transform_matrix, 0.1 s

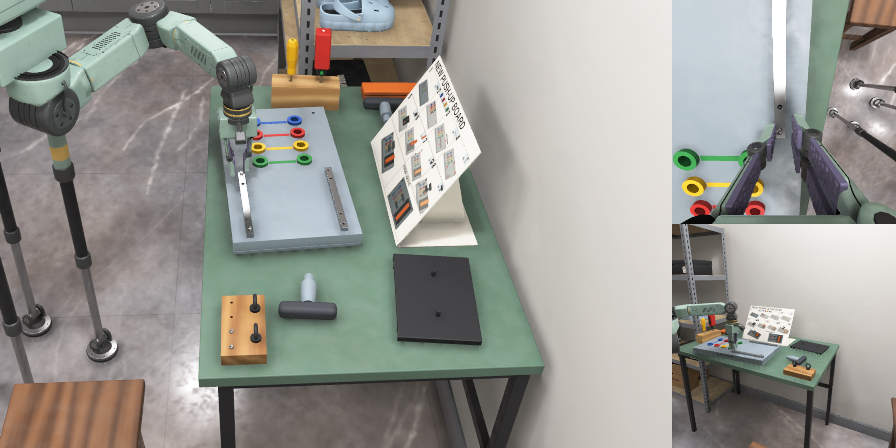R 595 199 89, 0 1 -100, -83 -56 -1, 19. Base. Camera 1365 -1124 1197, -28 71 -64, 91 41 6
matrix: 0.562 -0.827 0.003 0.595 -0.827 -0.562 0.009 0.199 -0.006 -0.008 -1.000 0.089; gripper: 0.019
base: 0.000 0.000 0.000

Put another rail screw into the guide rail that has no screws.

matrix: 0.561 -0.828 0.001 0.610 -0.828 -0.561 0.008 0.150 -0.007 -0.005 -1.000 0.093
